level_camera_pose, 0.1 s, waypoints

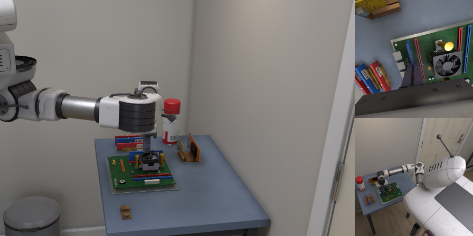R -69 674 1394, 0 100 0, 23 0 -97, 4. Base. Camera 725, 2 36 93, 100 -6 0
R483668598500600500523500403004 B500500500

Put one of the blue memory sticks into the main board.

R483668598499600499523500403014
